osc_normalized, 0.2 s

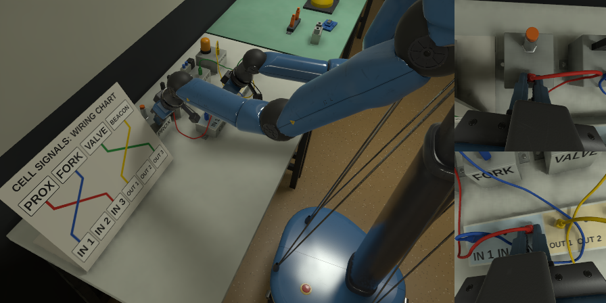R 562 -137 65, 52 -3 -86, -7 -100 0, 12. L 703 49 86, 50 -12 -86, -24 -97 0, 12. Base. Camera 182 736 886, 25 -60 -76, -93 -37 -1

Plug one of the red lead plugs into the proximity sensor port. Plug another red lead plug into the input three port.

[-0.001, 0.000, -0.029, 0.000, 0.000, 0.000, 1.00, -0.001, 0.000, -0.026, 0.000, 0.000, 0.000, 1.00, 0.000, 0.000, 0.000]
